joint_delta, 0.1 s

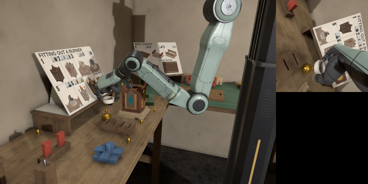R joints -25 4 126 -29 -91 -12, 550 93 129, 16 -47 -87, 96 28 3, 35, tips 20 20 148, 20 92 150, 8 54 76, -14 52 68. Torso joints 613. Base. Camera 126 938 455, 29 -91 -30, -95 -31 2

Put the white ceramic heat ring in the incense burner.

R500497497499505503485t501516497i502484497m500500500r500500500 T509 B500500500
